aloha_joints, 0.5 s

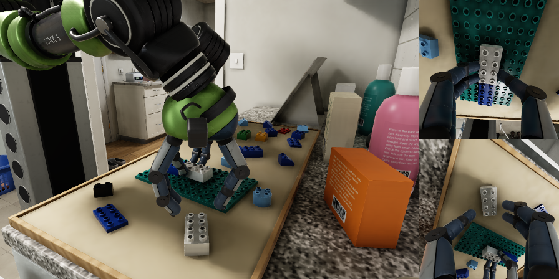R joints 5 20 76 24 -67 138, 639 -228 74, -4 -2 -100, -83 -56 4, 43, tips 0 -31 145, 12 30 146, -12 30 146. L joints -28 21 69 34 -77 109, 531 -81 46, 1 6 -100, -9 -99 -6, 26, tips 0 21 145, 12 -22 146, -12 -22 146. Torso joints 803. Base. Camera 793 -476 251, -46 84 -30, 88 48 0
[-0.496, 0.372, 1.209, 0.595, -1.338, 1.902, 0.20, 0.000, 0.021, 0.145, 0.012, -0.022, 0.146, -0.012, -0.022, 0.146, 0.080, 0.343, 1.331, 0.427, -1.165, 2.401, 0.34, 0.000, -0.031, 0.145, 0.012, 0.030, 0.146, -0.012, 0.030, 0.146, 0.803, 0.000, 0.000, 0.000]

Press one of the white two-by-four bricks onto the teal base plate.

[-0.498, 0.404, 1.142, 0.589, -1.340, 1.907, 0.08, 0.000, 0.000, 0.136, 0.012, -0.003, 0.139, -0.012, -0.003, 0.139, 0.080, 0.345, 1.328, 0.427, -1.164, 2.401, 0.34, 0.000, -0.031, 0.145, 0.012, 0.029, 0.146, -0.012, 0.029, 0.146, 0.803, 0.000, 0.000, 0.000]
